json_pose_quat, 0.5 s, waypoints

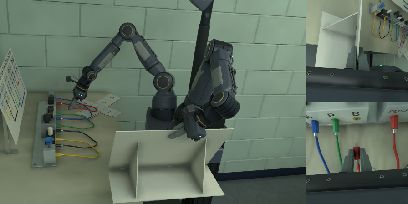R 556 -331 907, 45 3 -89, 4 -100 -1, 13. L 241 488 1202, 56 -43 -71, -3 -87 50, 3. Base. Camera 612 1435 1788, -26 -87 -42, -96 24 10
{"right": {"position": [0.556, -0.331, 0.907], "rotation": [0.011, -0.973, -0.020, -0.229], "gripper": 0.013}, "left": {"position": [0.241, 0.488, 1.202], "rotation": [0.250, 0.923, 0.064, 0.285], "gripper": 0.003}, "base": [0.000, 0.000, 0.000]}

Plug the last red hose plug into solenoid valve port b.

{"right": {"position": [0.576, -0.332, 0.897], "rotation": [0.001, -0.973, -0.001, -0.230], "gripper": 0.000}, "left": {"position": [0.241, 0.488, 1.203], "rotation": [0.253, 0.922, 0.064, 0.285], "gripper": 0.000}}
